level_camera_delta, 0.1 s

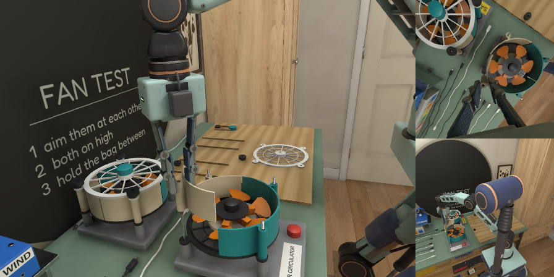R -65 240 433, -1 100 -1, 90 1 43, 23. Base. Camera 442, -2 36 93, 100 6 0

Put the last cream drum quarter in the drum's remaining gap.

R500507500500500500477
